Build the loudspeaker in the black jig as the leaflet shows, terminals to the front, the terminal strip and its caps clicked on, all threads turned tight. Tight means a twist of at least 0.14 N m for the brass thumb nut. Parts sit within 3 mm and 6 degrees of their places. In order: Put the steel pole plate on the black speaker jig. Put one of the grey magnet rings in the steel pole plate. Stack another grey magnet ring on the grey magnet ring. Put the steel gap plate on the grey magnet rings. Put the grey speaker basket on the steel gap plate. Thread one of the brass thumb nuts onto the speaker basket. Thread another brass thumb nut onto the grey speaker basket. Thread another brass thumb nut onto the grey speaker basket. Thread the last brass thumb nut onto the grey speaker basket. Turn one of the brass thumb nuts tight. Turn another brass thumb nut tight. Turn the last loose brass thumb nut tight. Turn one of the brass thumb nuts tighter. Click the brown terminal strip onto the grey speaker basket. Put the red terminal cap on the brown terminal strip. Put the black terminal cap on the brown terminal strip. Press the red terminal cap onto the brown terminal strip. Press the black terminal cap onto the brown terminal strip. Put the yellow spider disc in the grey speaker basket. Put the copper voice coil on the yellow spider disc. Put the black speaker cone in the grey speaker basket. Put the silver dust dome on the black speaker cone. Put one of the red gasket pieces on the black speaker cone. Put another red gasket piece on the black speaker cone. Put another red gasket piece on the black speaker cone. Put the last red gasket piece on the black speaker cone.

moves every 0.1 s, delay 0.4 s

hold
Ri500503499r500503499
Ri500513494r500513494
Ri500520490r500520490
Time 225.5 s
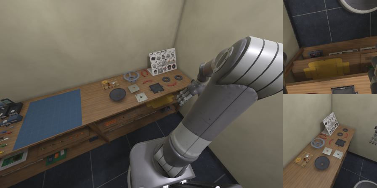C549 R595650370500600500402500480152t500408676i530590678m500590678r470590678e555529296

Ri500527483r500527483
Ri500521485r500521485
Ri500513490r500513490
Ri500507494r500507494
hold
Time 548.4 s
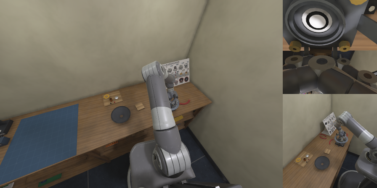C549 R576698382521584450594496533009t500465666i530446561m500498668r470445558e515577356

Rm500496498
Rm500497498
Rt500493502
R497499500t500489505
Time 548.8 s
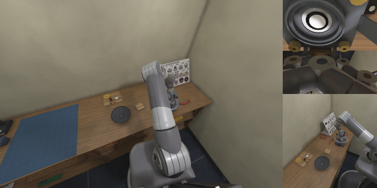C549 R576698382521584450594496533009t500464665i530446561m500497667r470445558e515577356

R495494504t500488505
R493488509t500487505m500501501
R490479514
R494472515t500500501m500502501
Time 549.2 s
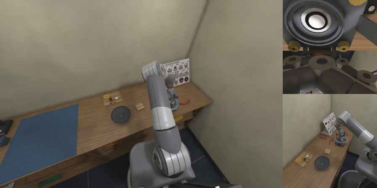C549 R576697382521584450594496533009t500462667i530446561m500494666r470445558e515577356

R496465512t500506499
R497463508t500507499
R498470505t500506499
R500480502t500504499
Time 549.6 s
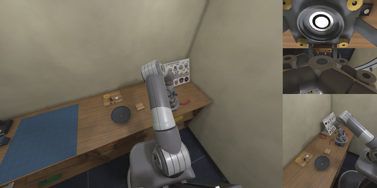C549 R573687388521584450594496533020t500452671i530446561m500496667r470445558e514574354

R500491501t500502499
hold
hold
hold
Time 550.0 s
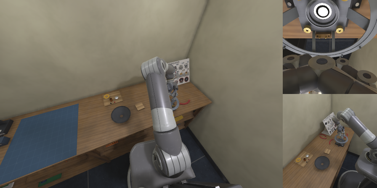C549 R573676390521584451594496533014t500458670i530446561m500496667r470445558e514568351

hold
Rt500492502m500506505
Rt500515498m500516508
Rt500520501m500516508
